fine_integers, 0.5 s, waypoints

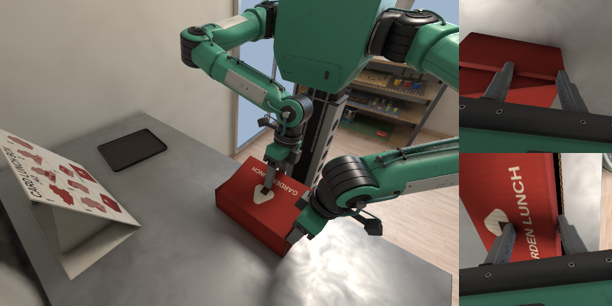R 517 137 119, 18 0 -98, -98 0 -18, 58. L 598 267 91, 0 -24 -97, 100 0 0, 59. Base. Camera 940 350 570, -58 -54 -62, -68 73 0
51745,13745,11875,-21294,21286,-1950,5762,59813,26730,9145,20898,20949,-2565,5890,0,0,0

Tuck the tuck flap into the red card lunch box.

50447,13748,9981,-22126,22117,-210,7970,59800,26787,8753,20901,21000,-2550,5893,4,4,2
